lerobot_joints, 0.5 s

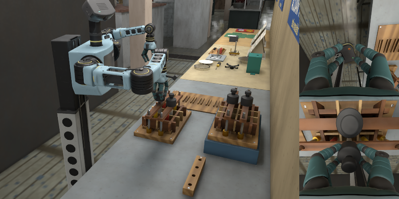R joints 89 22 -82 107 -89 98 11, 390 -15 161, 0 -1 -100, -28 -96 1, 33, tips 19 -24 130, 19 25 130, -19 26 130, -19 -25 130. L joints 79 117 -65 120 -78 101 -16, 272 498 217, 0 0 -100, 94 -35 0, 28, tips 18 22 131, 19 -22 131, -19 -22 131, -19 21 131. Torso joints 684. Base. Camera 488 -1312 693, -11 91 -39, 99 12 0
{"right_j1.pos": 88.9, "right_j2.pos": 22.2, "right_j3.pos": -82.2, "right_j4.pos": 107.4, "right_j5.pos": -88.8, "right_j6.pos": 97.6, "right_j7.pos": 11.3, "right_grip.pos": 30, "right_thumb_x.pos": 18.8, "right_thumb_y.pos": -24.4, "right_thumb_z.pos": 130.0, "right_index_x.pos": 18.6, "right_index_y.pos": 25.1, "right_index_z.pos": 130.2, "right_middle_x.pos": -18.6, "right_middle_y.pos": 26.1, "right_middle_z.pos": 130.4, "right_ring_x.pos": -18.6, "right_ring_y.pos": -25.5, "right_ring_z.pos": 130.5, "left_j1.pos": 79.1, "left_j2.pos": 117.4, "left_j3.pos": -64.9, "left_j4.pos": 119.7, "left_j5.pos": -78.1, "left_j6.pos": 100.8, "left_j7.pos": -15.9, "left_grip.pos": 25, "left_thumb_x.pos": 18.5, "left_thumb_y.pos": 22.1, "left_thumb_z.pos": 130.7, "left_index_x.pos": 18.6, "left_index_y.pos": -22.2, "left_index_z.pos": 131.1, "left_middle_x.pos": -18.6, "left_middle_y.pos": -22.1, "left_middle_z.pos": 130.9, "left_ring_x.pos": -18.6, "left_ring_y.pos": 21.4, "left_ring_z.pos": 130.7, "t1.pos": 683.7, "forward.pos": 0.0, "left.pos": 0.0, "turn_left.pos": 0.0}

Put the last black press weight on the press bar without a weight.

{"right_j1.pos": 87.9, "right_j2.pos": 23.1, "right_j3.pos": -83.0, "right_j4.pos": 109.0, "right_j5.pos": -90.6, "right_j6.pos": 96.0, "right_j7.pos": 11.8, "right_grip.pos": 16, "right_thumb_x.pos": 18.0, "right_thumb_y.pos": -6.2, "right_thumb_z.pos": 123.9, "right_index_x.pos": 20.6, "right_index_y.pos": -6.9, "right_index_z.pos": 116.2, "right_middle_x.pos": -16.6, "right_middle_y.pos": -6.9, "right_middle_z.pos": 115.4, "right_ring_x.pos": -16.6, "right_ring_y.pos": 7.5, "right_ring_z.pos": 115.5, "left_j1.pos": 79.2, "left_j2.pos": 117.5, "left_j3.pos": -64.9, "left_j4.pos": 119.7, "left_j5.pos": -78.1, "left_j6.pos": 100.7, "left_j7.pos": -16.0, "left_grip.pos": 25, "left_thumb_x.pos": 18.5, "left_thumb_y.pos": 22.5, "left_thumb_z.pos": 130.7, "left_index_x.pos": 18.6, "left_index_y.pos": -21.9, "left_index_z.pos": 131.0, "left_middle_x.pos": -18.6, "left_middle_y.pos": -21.9, "left_middle_z.pos": 130.8, "left_ring_x.pos": -18.6, "left_ring_y.pos": 21.6, "left_ring_z.pos": 130.9, "t1.pos": 683.9, "forward.pos": 0.0, "left.pos": 0.0, "turn_left.pos": 0.0}
